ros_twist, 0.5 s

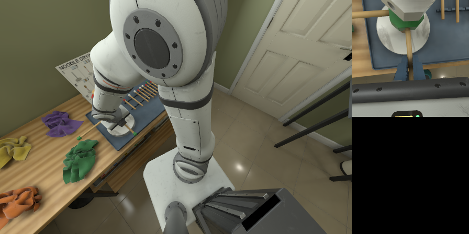R 398 215 145, 36 0 -93, 35 -93 14, 9. Base. Camera -14 117 673, 48 -26 -84, -47 -88 0

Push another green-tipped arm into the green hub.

twist: {linear: {x: 0.004, y: 0.002, z: 0.001}, angular: {x: 0.00, y: 0.00, z: 0.00}}
gripper: {position: 0.007}
cmd_vel: {linear: {x: 0.000, y: 0.000}, angular: {z: 0.000}}
